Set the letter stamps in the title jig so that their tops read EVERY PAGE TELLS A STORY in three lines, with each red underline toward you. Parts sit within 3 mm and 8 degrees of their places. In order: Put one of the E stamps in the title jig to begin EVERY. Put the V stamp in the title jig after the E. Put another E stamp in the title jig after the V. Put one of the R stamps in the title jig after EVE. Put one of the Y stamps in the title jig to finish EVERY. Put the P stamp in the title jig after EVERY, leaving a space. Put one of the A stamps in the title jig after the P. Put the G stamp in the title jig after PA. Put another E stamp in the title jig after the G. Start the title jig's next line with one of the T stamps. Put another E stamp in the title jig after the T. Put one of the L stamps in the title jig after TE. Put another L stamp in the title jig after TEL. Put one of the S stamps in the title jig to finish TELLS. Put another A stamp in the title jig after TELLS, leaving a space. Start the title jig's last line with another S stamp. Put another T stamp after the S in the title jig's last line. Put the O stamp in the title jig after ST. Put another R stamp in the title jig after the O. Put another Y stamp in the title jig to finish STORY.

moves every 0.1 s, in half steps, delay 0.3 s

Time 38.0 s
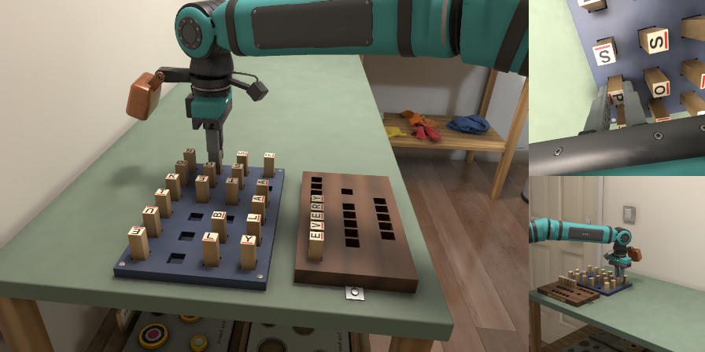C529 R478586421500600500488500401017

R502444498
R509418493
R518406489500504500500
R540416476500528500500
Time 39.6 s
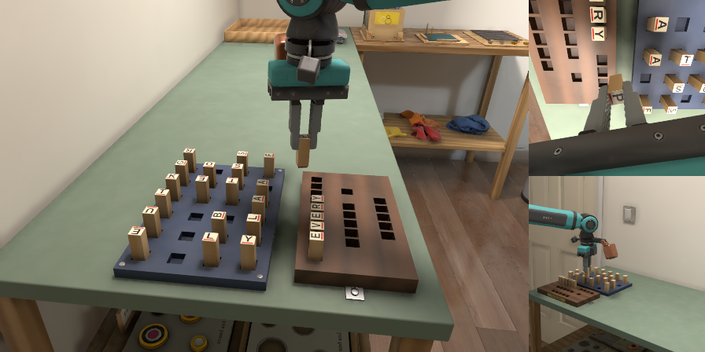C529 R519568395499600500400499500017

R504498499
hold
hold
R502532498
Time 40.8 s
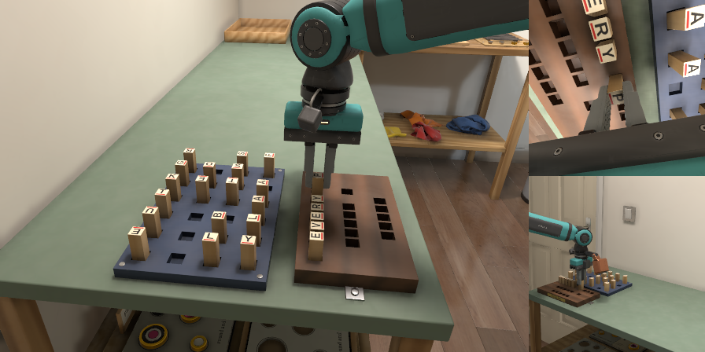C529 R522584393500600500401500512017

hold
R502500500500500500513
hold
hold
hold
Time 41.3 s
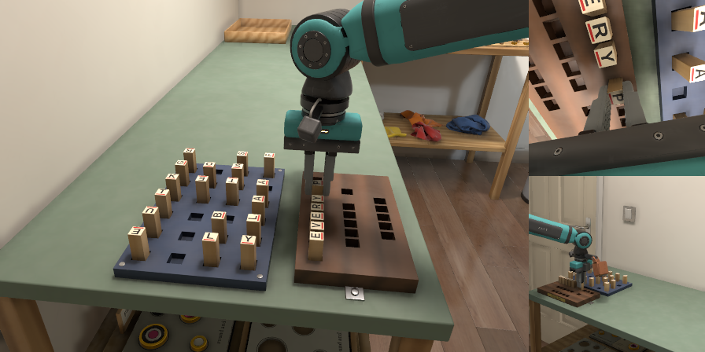C529 R522586393500600500401500512017

R502492498
R502468498
R498444500
R480432501
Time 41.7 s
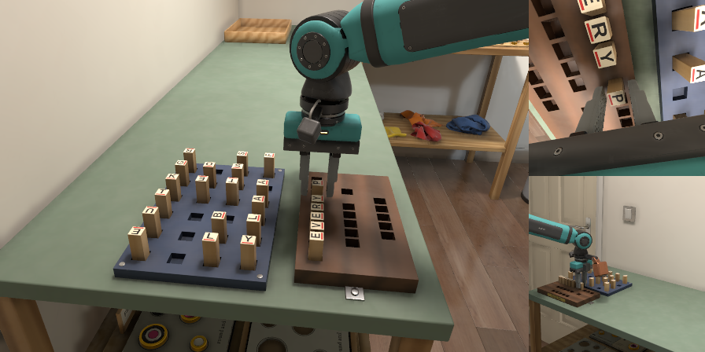C529 R522586393500600500401500512030

R453438500
R419456500
R394474500
R397494499
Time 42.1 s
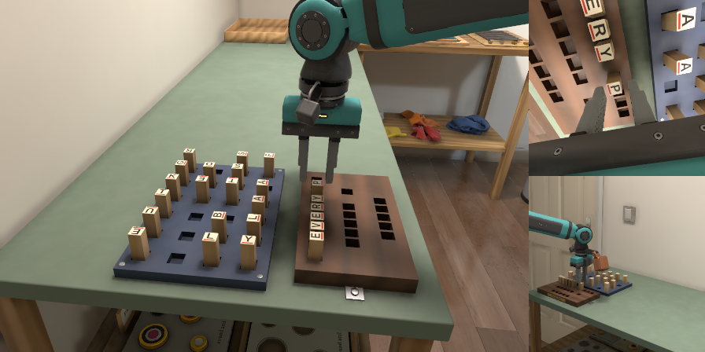C529 R519578393500600500401500512030

R415512498
R450534498
R476550498
R492554499
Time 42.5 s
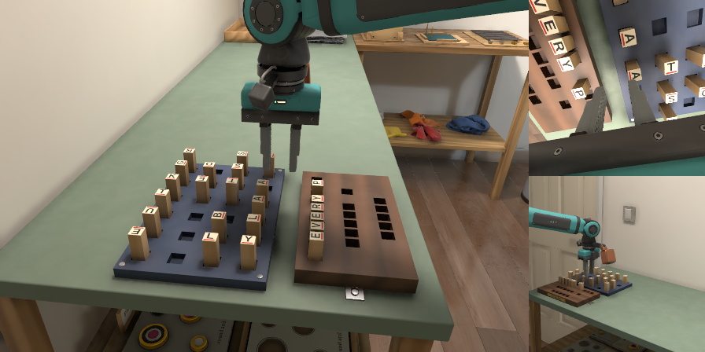C529 R503576393501600500401501512030

R500546500
R502528500
hold
hold
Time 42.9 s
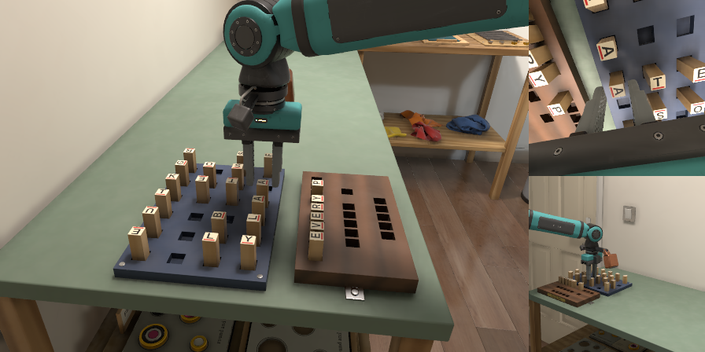C529 R500584393500600500401500512030

hold
hold
R502498498500500500470
hold
hold
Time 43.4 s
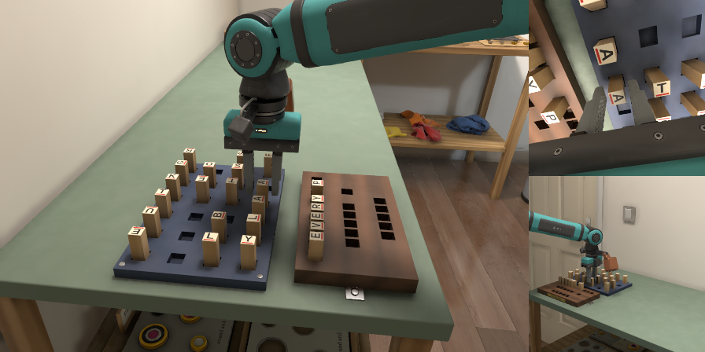C529 R500586393500600500401500512030

R502496500
R502482500
R502458500
R506430501
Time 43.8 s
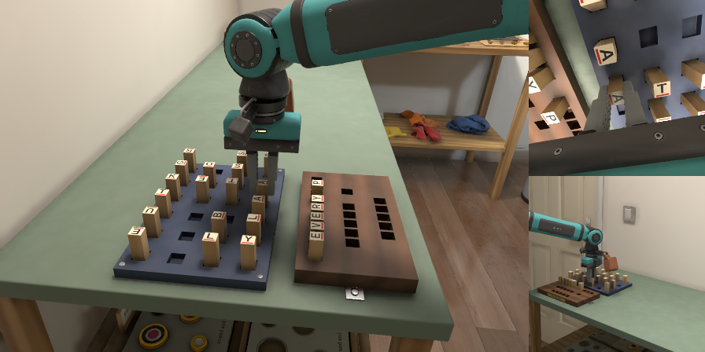C529 R500586393500600500401500512017

R514410502
R532410505
R551424511
R576448517
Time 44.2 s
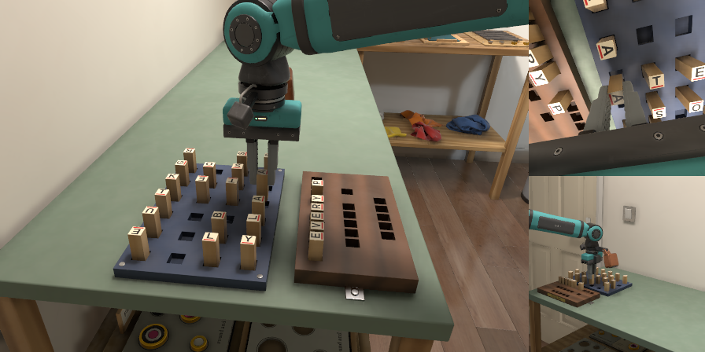C529 R500578393500600500401500512017

R600468523
R605488526
R592500522
R566508515
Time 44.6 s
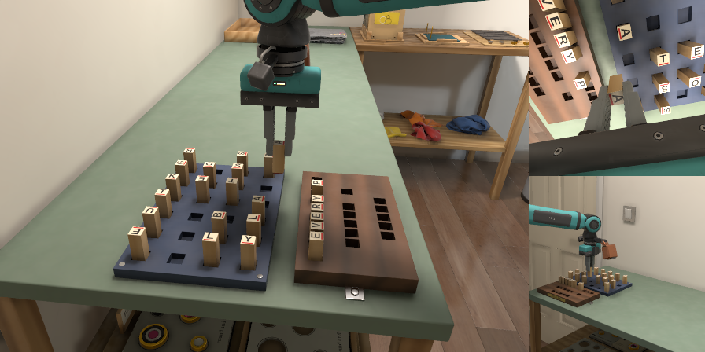C529 R508569395500600500401500512017

hold
hold
hold
hold
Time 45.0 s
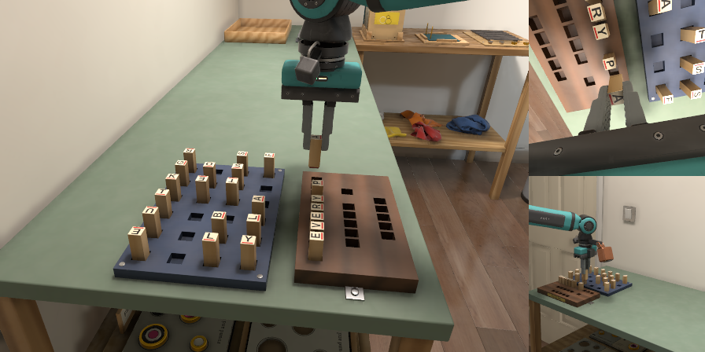C529 R522569399500600500401500512017

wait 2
R504532501
R504564501
R504582501
R502576500
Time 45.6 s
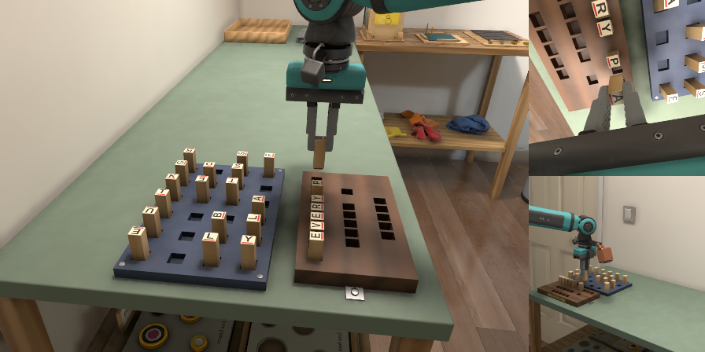C529 R522570399500600500401500512017

R502560498
R502546498
R502528498
hold
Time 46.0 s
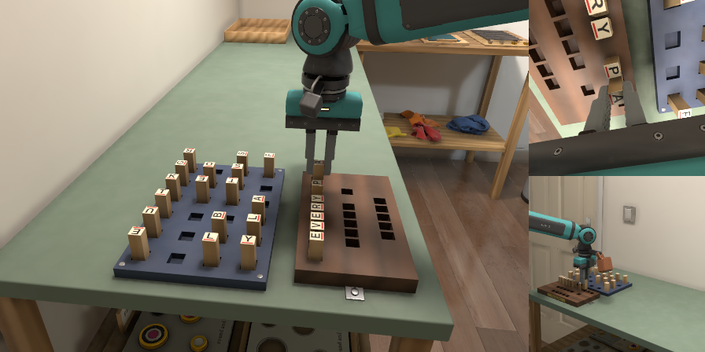C529 R523582399500600500401500512017

hold
hold
R502500500500500500513
hold
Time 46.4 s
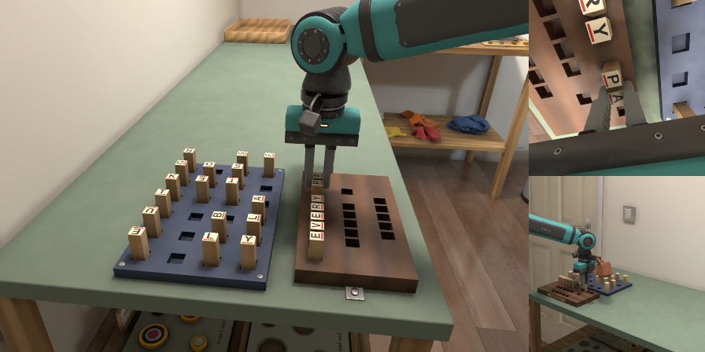C529 R522586399500600500401500512017

hold
R504496499
R504480499
R502454498
R489436502
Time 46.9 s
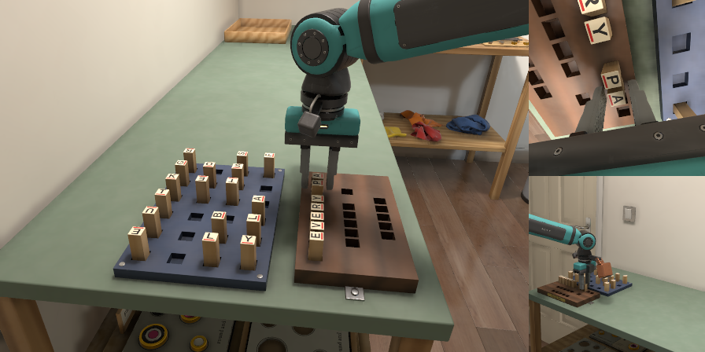C529 R522587399500600500401500512030

R464436506
R431448515
R397466521
R374478525
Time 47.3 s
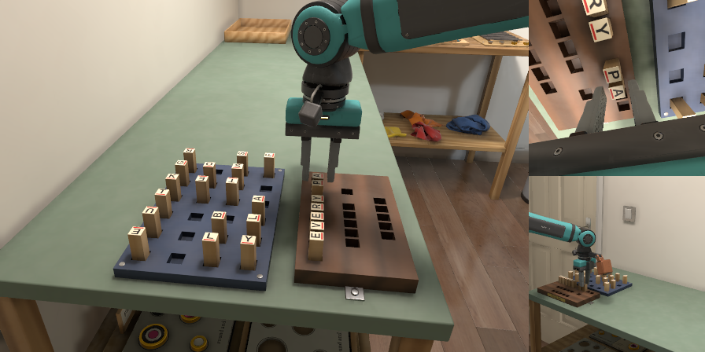C529 R522580399500600501401500512030

R360488525
R356494526
R356496526
R356498526
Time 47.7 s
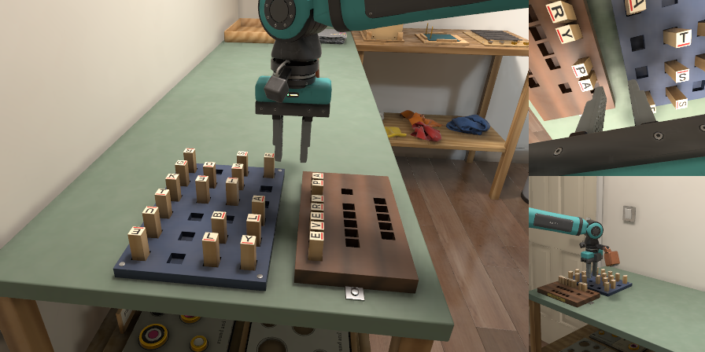C529 R506575402501600500401501512030

R356498526
R368504524
R391512520
R427528514
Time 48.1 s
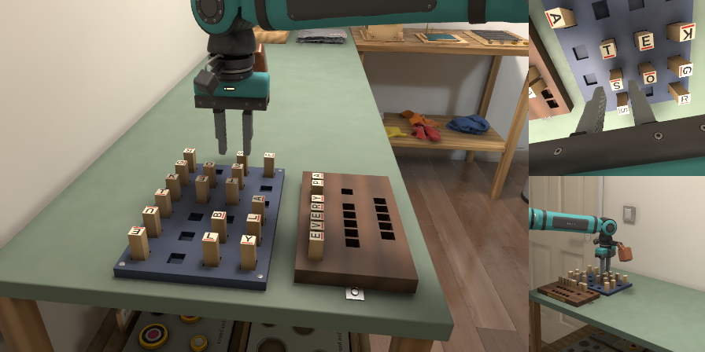C529 R482574407501600500401501512030

R462546508
R485554504
R498550500
R500536500
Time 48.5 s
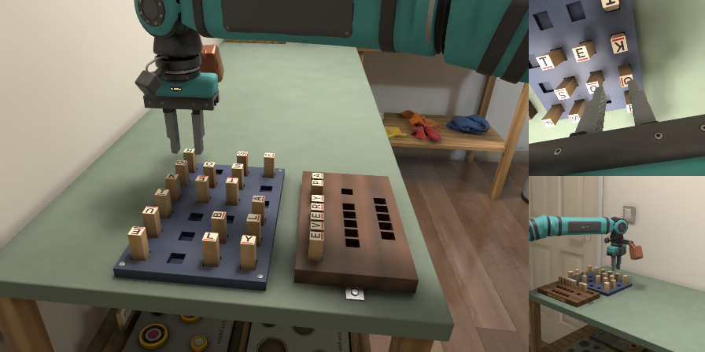C529 R466576410501600500401501512030

R502520498
hold
hold
hold
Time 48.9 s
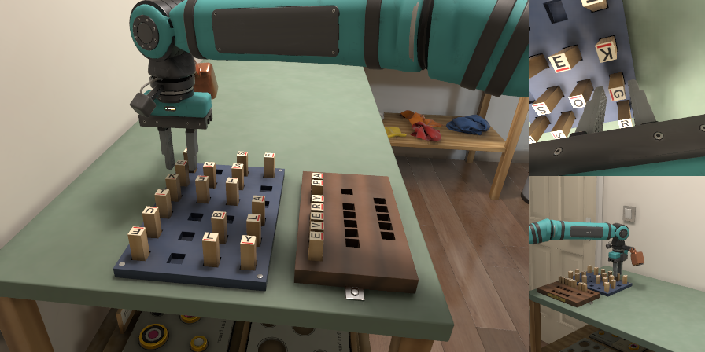C529 R464585410500600500401500512030

R502496500500500502470
hold
hold
hold
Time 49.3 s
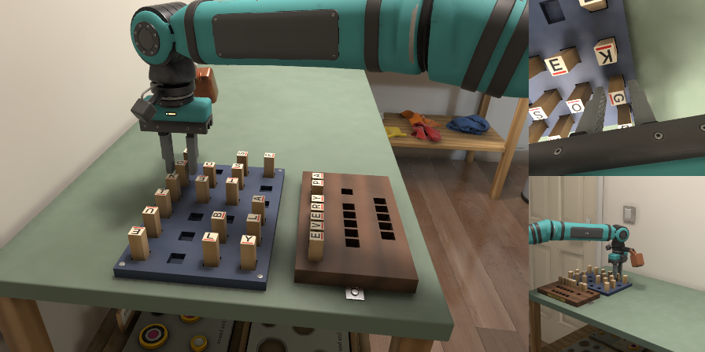C529 R464586410500600500401500512026

R502492498
R502470498
R504444499
R510418500
R523408498
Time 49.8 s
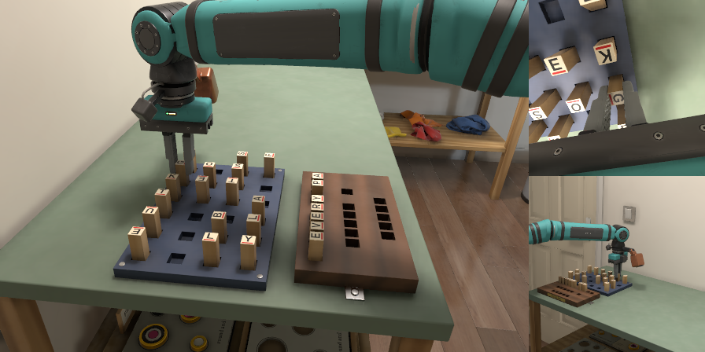C529 R464586410500600500401500512017

R552416495
R585434492
R624456488
R650476487
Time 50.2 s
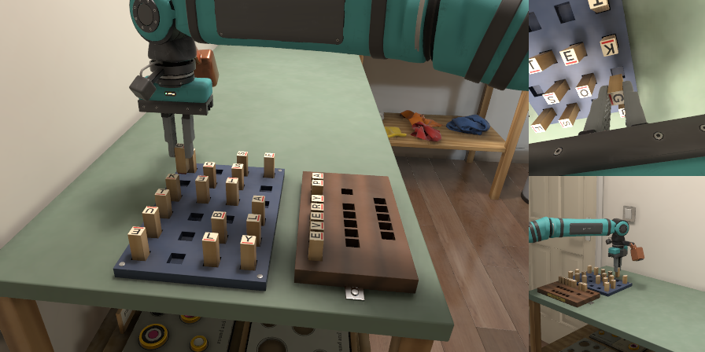C529 R465574410500600500401499512017

R669488484
R675494483500500498500
R677496483
R673498483
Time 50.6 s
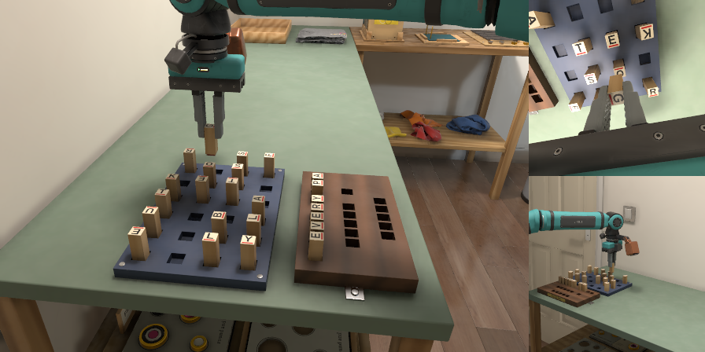C529 R484568408499600500401499512017

R649504485
R616508487
R570508494
R535504496
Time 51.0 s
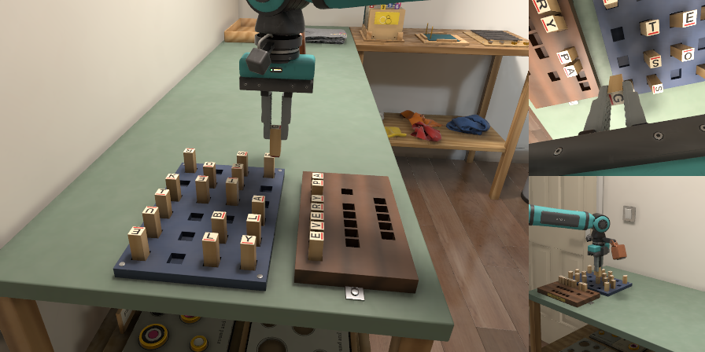C529 R512568406500600500401500512017

hold
R506498499
hold
hold
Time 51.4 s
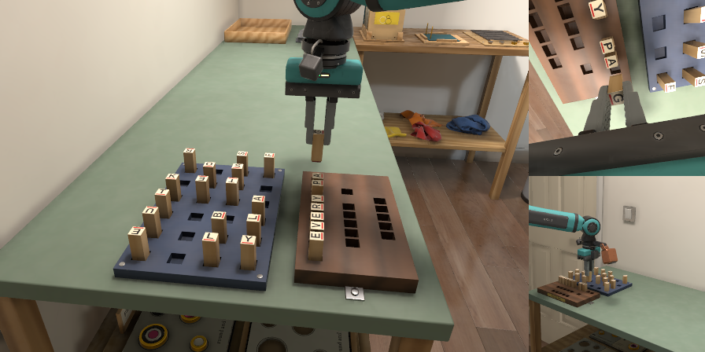C529 R523569405500600500401500512017

R502530500
R502564500
R502582500
R504576499
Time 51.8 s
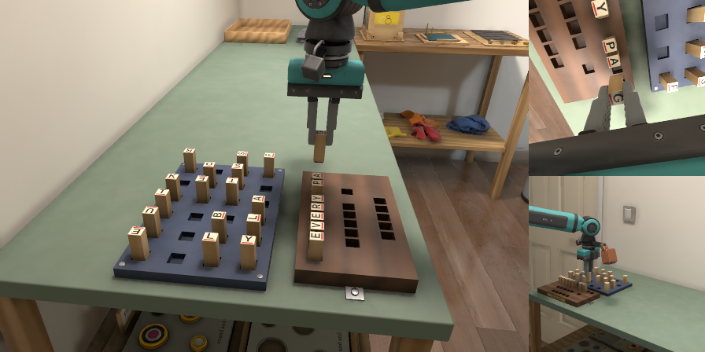C529 R523570405500600500401500512017

R504558499
R504544499
R502528498
hold
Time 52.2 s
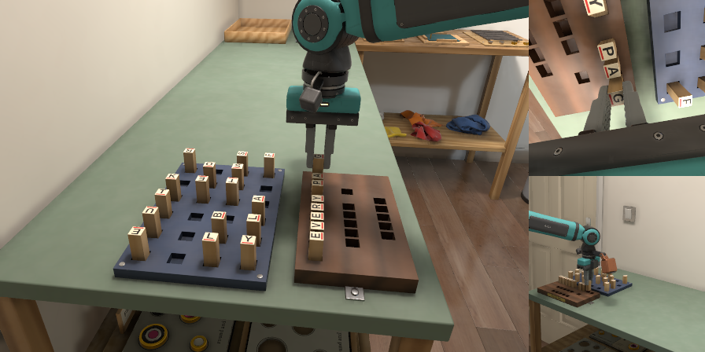C529 R523582405500600500401500512017

hold
hold
R502498500500500500513
hold
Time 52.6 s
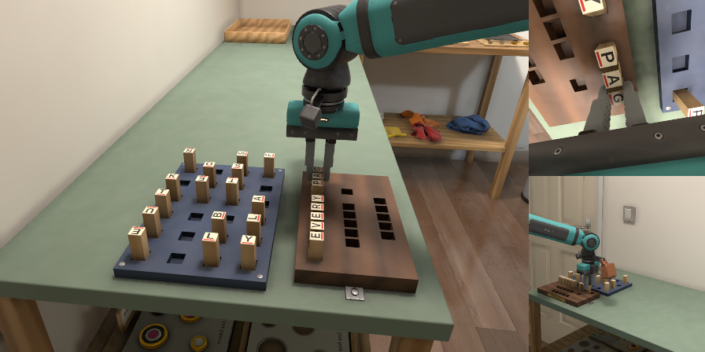C529 R523586405500600500401500512017

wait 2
R502492498
R502470498
R498446498500496500500
R476434496500476500500
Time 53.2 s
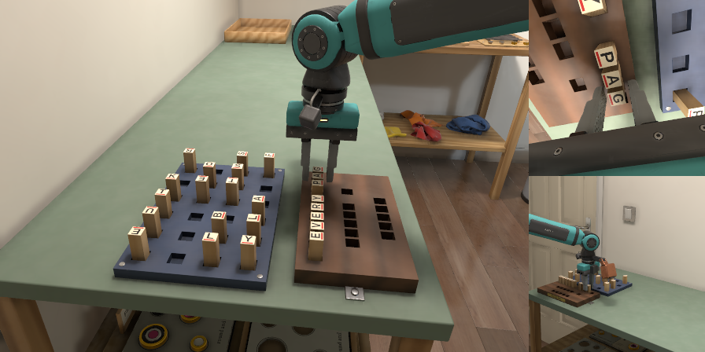C529 R523586405500600500401500512030

R449440491500450500500
R409456485500416500500
R380472478498388500500
R360484474498370500500
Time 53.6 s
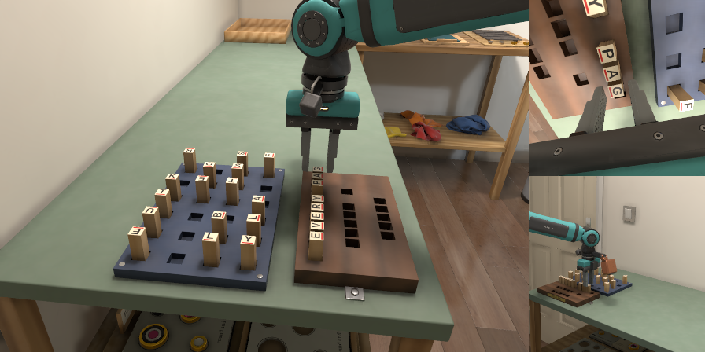C529 R521579404500600500400500506030

R352492473498362502500
R350496473500358502500
R355498471500362502500
R376506475500382502500
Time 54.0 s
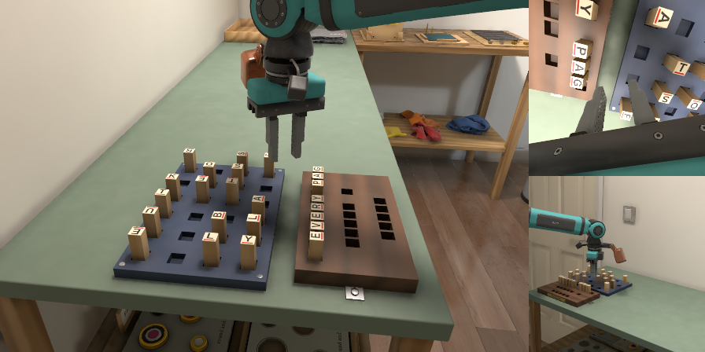C529 R503575401501600500414501448030

R406518482500410502500
R443538488500444502500
R473552493
R492554497
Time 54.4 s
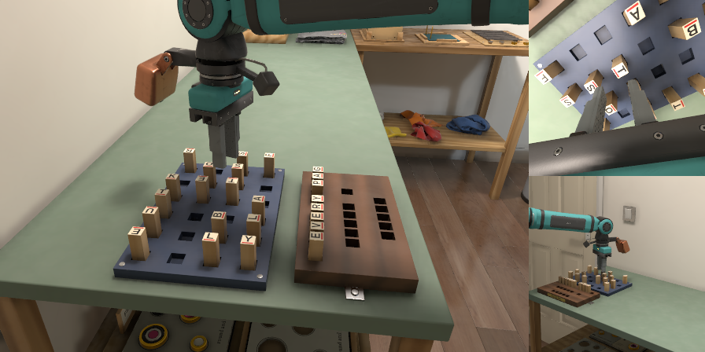C529 R480575397501600500470501405030

R500544500
R502526500
hold
hold
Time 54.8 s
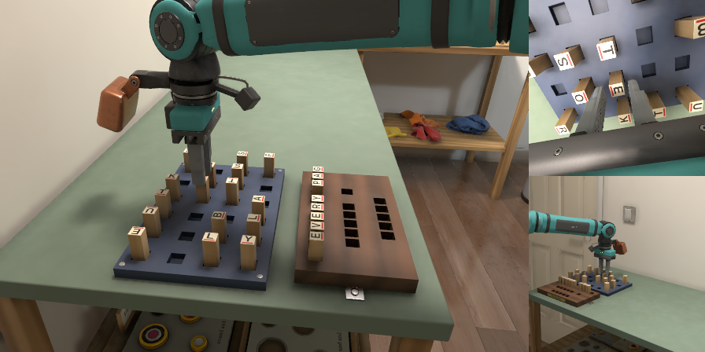C529 R475583396500600500488500401030

R502498498
hold
hold
R502496500500500500470
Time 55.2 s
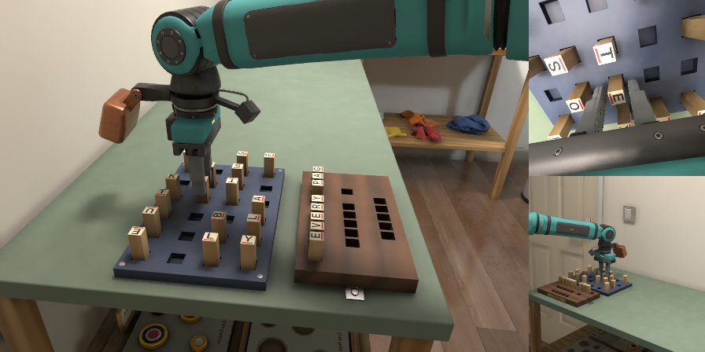C529 R475586396500600500488500401030

hold
hold
hold
R502484498
R502458498
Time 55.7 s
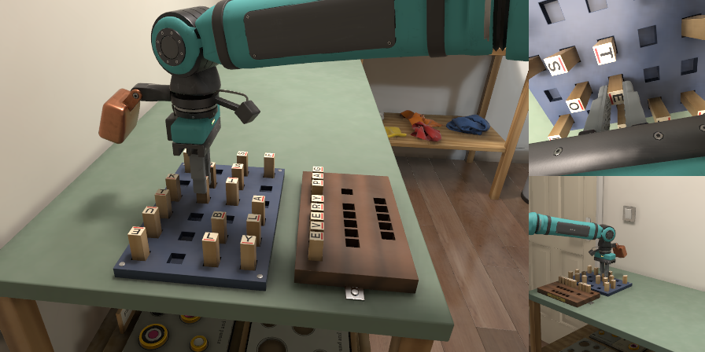C529 R475586396500600500488500401017

R506430499
R514410502
R533410508500514500500
R558424516500540500500
R587446525500574500500
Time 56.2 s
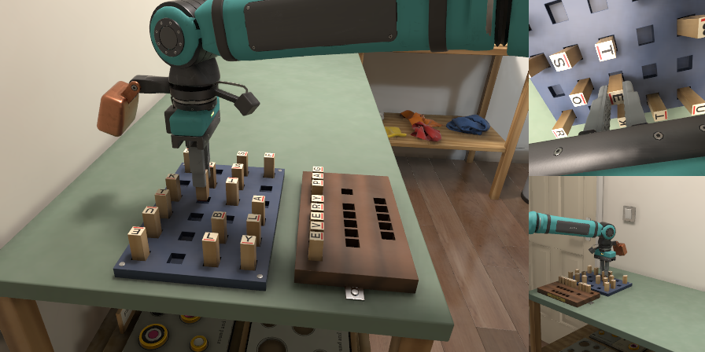C529 R475580396500600500488500401017

R614468533500604500500
R634482537500624500500
R643492540500632500500
R645496541500636500500
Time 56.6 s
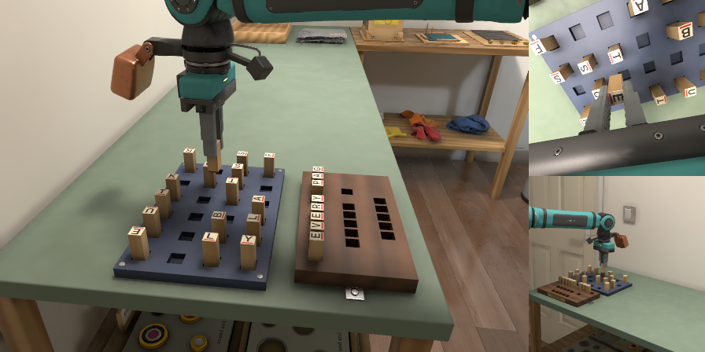C529 R484569399500600500464500407017

R647498541500638500500
R634500537500626498500
R610506531500602498500
R578508521500570498500
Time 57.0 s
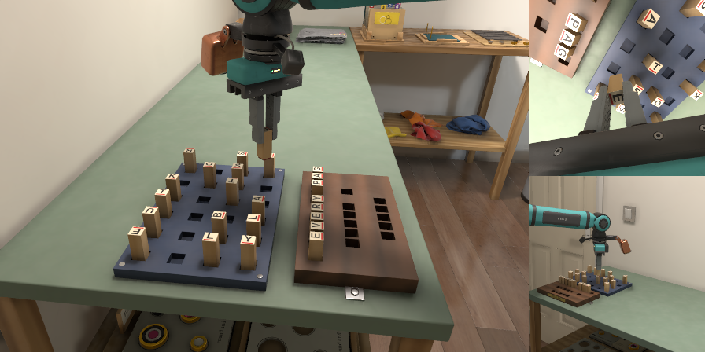C529 R506568405499600499411499454017

R545508512500540498500
hold
hold
hold
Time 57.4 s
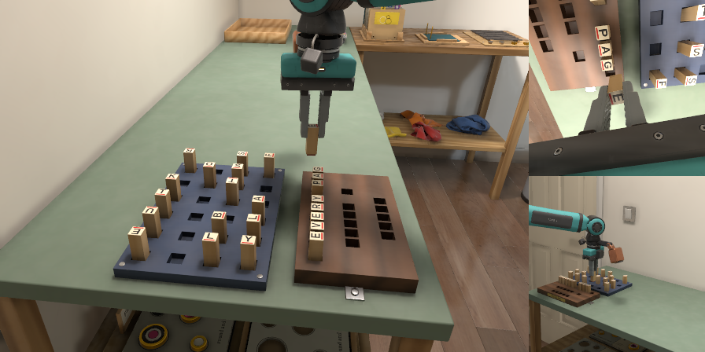C529 R523569410500600500400500508017

hold
R502530500
R502562500
R502582500
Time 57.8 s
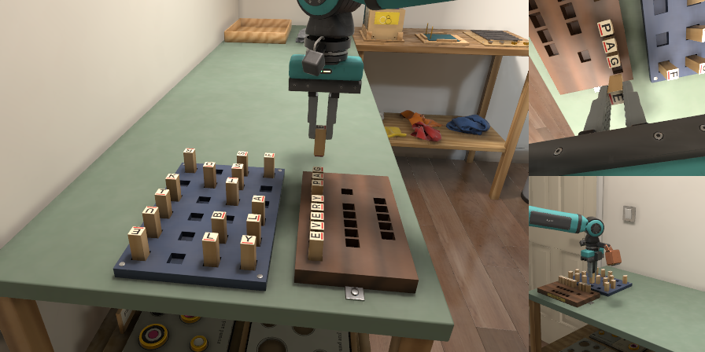C529 R524569410500600500401500512017

R502578500
R502560498
R502544498
R502526498
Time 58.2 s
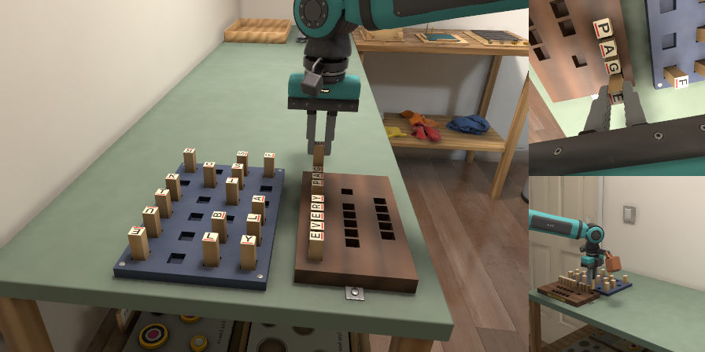C529 R524580411500600500401500512017

hold
hold
hold
R502498500500500500513
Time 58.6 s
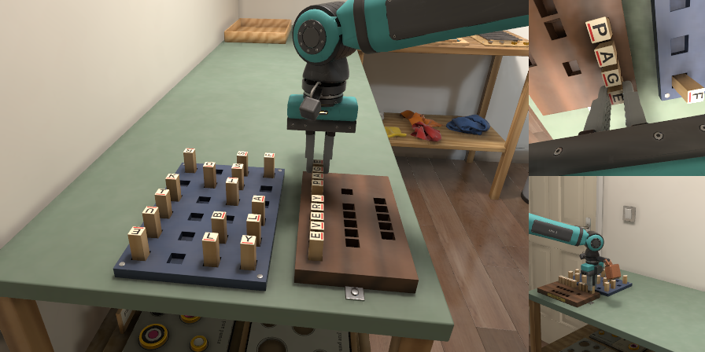C529 R524586410500600500401500512017

hold
hold
hold
R502482498
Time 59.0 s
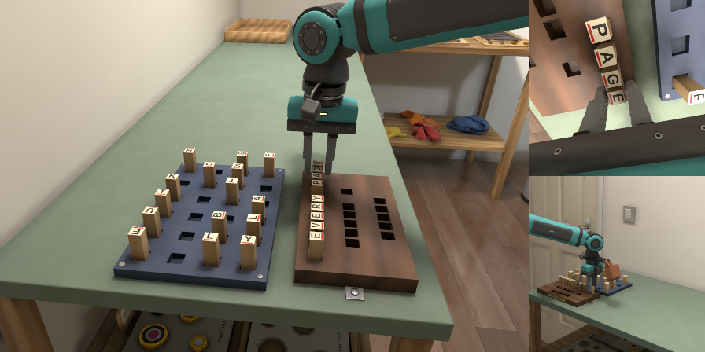C529 R524586411500600500401500512030

R502456500
R493438495500486500500
R474436487500464500500
R447448475500432500500
R419464464500400500500
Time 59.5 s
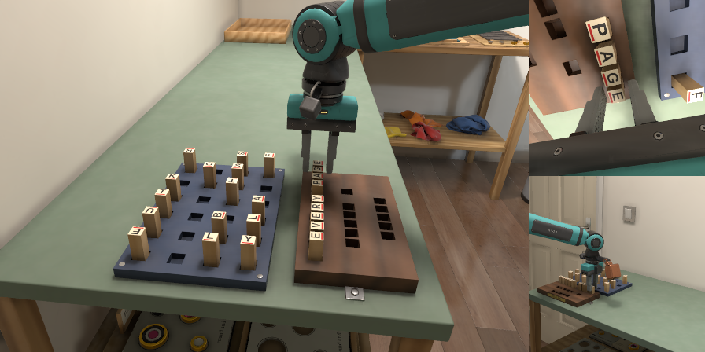C529 R524583411500600500401500512030

R400478455500378502500
R391488451500366502500
R389494449500360502500
R389496449500358502500
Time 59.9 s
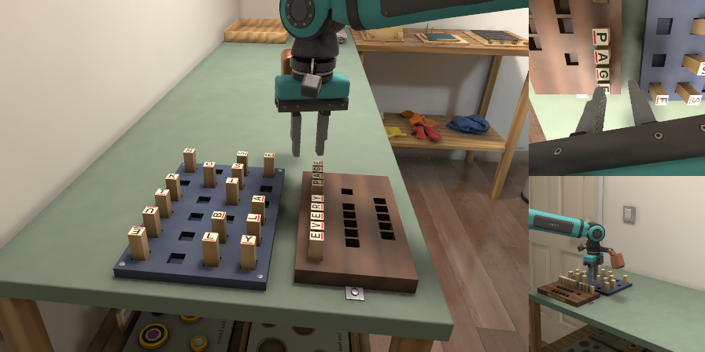C529 R515575407501600500403501474030

R398504452500370500500
R415512461500394502500
R442528474500428502500
R470546487500460502500
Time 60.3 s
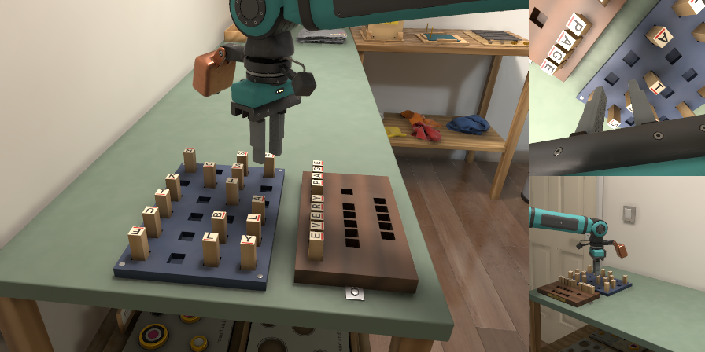C529 R497574399500600500449500414030

R489554494
R499552496
R502538498
R502520498
